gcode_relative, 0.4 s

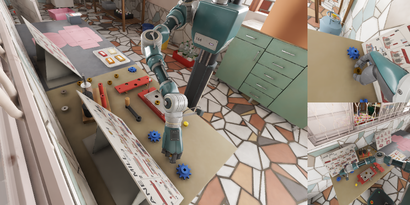R 604 235 21, 0 0 -100, 71 71 0, 18, tips 15 29 124, 24 60 126, 6 64 125, -10 40 61, -21 40 55. Base. Camera 905 317 592, -58 -41 -71, -67 74 11

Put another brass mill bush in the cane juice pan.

G91 G1 X-11.0 Y-35.9 Z30.7 A-0.3 B0.1 C-10.0 S3.7
M100 (ring) 0.1 0.9 -1.7
M100 (little) 0.0 0.0 -1.4
